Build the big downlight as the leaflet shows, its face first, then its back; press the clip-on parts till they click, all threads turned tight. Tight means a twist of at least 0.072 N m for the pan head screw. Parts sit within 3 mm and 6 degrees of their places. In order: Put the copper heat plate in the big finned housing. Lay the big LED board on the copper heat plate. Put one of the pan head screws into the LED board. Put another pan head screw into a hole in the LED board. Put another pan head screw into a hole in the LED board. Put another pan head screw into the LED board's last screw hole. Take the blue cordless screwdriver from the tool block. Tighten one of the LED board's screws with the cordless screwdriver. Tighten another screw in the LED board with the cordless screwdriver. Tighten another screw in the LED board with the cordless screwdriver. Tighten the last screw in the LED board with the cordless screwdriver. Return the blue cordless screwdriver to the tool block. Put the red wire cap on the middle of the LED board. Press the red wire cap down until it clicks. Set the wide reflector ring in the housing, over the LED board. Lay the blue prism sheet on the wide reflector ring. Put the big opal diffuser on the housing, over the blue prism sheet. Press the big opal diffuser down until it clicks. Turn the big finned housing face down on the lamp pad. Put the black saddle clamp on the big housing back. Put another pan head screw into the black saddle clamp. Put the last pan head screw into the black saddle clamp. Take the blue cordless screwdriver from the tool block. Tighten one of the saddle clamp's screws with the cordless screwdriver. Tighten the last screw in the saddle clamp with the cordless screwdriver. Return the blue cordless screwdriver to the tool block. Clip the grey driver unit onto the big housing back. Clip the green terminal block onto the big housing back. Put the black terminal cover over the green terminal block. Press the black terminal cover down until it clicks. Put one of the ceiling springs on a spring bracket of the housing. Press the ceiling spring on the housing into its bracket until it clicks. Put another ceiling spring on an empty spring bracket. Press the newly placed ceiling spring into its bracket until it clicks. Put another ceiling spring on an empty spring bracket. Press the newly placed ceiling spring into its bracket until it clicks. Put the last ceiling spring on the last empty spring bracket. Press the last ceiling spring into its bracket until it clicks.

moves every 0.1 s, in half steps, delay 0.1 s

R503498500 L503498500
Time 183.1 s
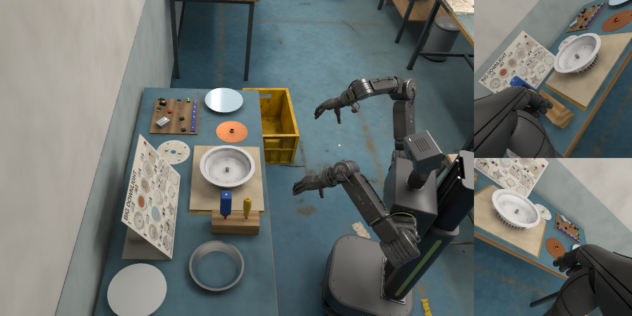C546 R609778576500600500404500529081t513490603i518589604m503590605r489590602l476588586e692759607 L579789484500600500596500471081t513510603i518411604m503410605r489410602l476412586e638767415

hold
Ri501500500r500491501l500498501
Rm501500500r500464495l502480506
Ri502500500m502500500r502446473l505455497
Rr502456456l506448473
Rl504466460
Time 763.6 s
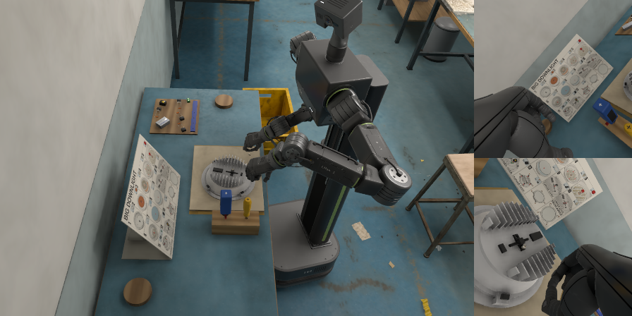C546 R527817558492597521400493494000t514534590i516543592m506536559r492534552l482533548e604786606 L521742457500600500598500479025t513487605i513435605m505464563r492466555l482467550e612714428

B526560449
B526560451
B525558452
B523556454
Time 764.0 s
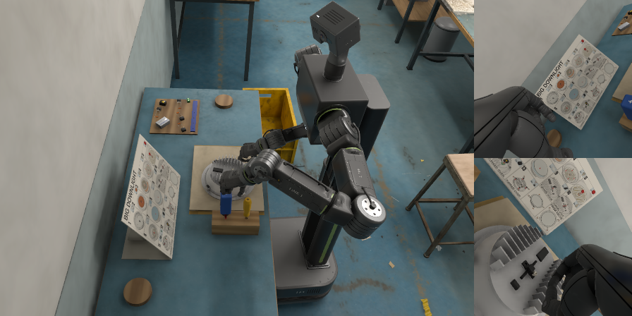C546 R521817542495597522401493509000t514534590i516543592m506536559r492534552l482533548e605786579 L500742443500600500593500464025t513487605i513435605m505464563r492466555l482467550e586714402

B522553456
B521549459
B519544463
B516539468
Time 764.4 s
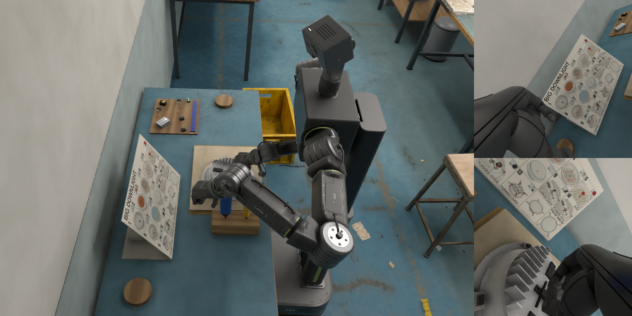C546 R515817530498597522403493521000t514534590i516543592m506536559r492534552l482533548e603786556 L481742434500600500588500453025t513487605i513435605m505464563r492466555l482467550e561714382

B513534472
B511528477
B509522482
B506515487
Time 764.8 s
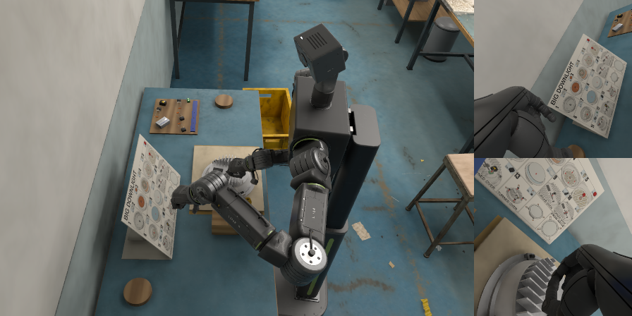C546 R511817523500597522404493528000t514534590i516543592m506536559r492534552l482533548e600786543 L470742430500600500585500447025t513487605i513435605m505464563r492466555l482467550e546714373

B503509493
hold
hold
hold
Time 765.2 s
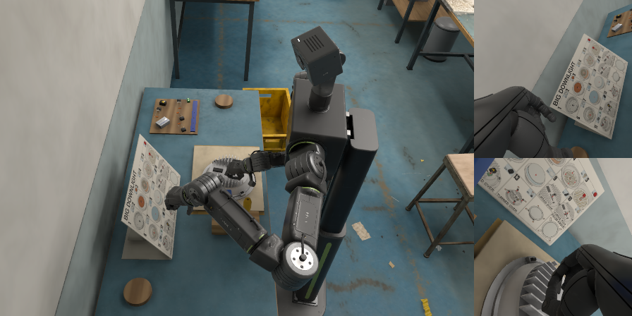C546 R510817522500597522405493530000t514534590i516543592m506536559r492534552l482533548e599786540 L468742430500600500584500446025t513487605i513435605m505464563r492466555l482467550e544714371

hold
hold
R501500504494498503500t500501499e511496503
R504498510487496504500t500499499i500501499r500500501e521494510
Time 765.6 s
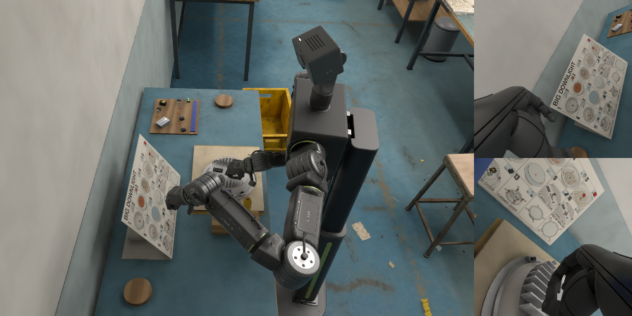C546 R510817522500598522405493529000t514534590i516543592m506536559r492534552l482533548e600786540 L468742429500600500584500446025t513487605i513435605m505464563r492466555l482467550e544714371

R509498520482490507500t500495500i499506500m500500502r500500502l501500501e527492527
R511496528480486506500t500493500i498510500m500500503
R513494538480482506500r500500502l500500501
R513494544480480506500t500496500l500500502
